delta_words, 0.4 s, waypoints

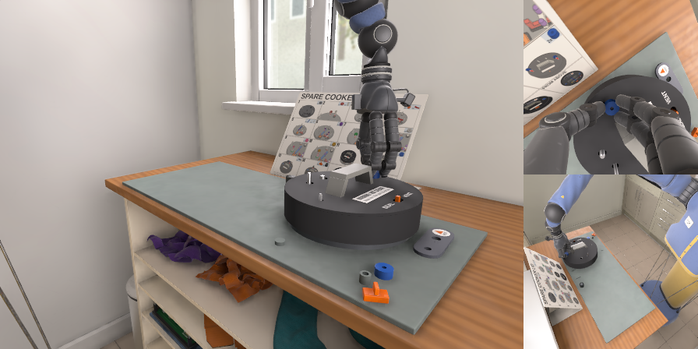R 241 176 677, 2 99 -13, 9 -13 -99, 15, tips 0 -20 176, 15 17 178, -15 17 178. Base. Camera 278, 0 27 96, 100 1 0

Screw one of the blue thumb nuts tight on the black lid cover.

R right 3 down 1 near 2 tipnear 1 cw 52 tipleft 1 close 15t500509497i500494498m500492497 B500500500
